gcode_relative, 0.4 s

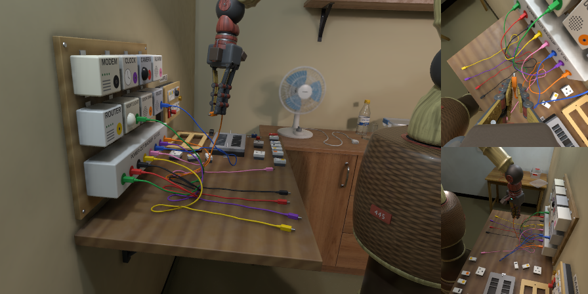R 533 -341 248, 15 12 -98, 46 -89 -4, 11. Base. Camera 859 451 405, -38 -87 -31, -92 38 4

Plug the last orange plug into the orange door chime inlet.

G91 G1 X42.0 Y-24.0 Z5.4 A-1.2 B-0.4 C-34.7 S0.0
